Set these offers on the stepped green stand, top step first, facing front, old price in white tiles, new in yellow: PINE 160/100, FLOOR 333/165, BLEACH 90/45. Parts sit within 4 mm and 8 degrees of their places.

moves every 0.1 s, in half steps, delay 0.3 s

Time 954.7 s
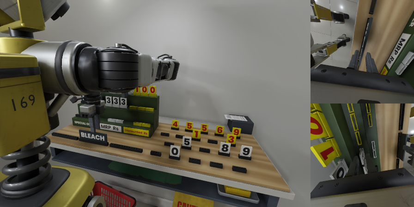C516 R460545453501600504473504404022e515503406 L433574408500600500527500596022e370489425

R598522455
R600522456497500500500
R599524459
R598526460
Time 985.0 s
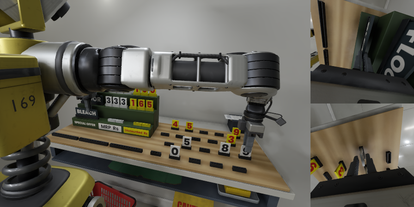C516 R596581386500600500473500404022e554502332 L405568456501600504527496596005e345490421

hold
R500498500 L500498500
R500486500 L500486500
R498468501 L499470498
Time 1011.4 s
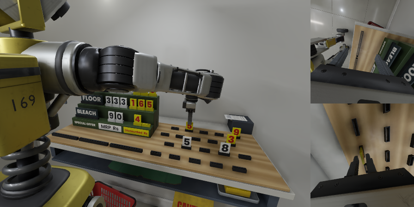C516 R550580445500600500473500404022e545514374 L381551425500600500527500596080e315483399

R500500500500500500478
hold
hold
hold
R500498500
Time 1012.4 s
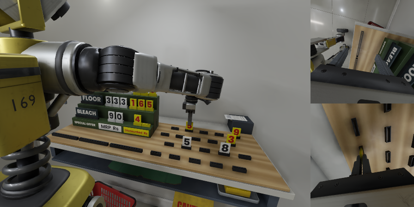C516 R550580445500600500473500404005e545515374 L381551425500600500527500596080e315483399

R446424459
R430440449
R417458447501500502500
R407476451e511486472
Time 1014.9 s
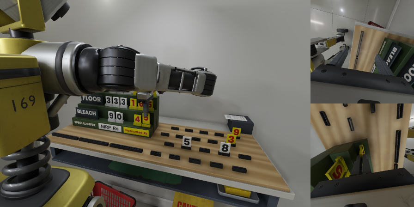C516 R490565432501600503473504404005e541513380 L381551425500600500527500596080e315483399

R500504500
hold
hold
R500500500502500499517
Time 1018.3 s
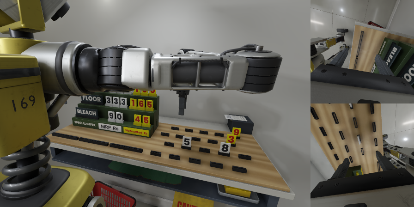C516 R530546401500600500473500404080e554499334 L381551425500600500527500596080e315483399

done
